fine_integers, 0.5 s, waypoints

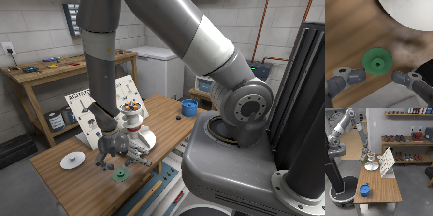R 449 33 52, -3 -2 -100, -82 -56 4, 42, tips 0 -34 158, 30 125 157, 0 31 160, -30 122 159. Base. Camera 104 422 605, 31 -81 -49, -94 -35 -1
44852,3342,5238,27483,-14505,-282,4173,0,-3363,15778,3034,12518,15659,0,3141,15982,-3034,12220,15927,0,0,0

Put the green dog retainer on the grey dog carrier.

44817,3335,2787,27377,-14712,-298,4158,0,-3338,15774,3034,12517,15676,0,3122,15974,-3034,12573,15582,0,1,-5
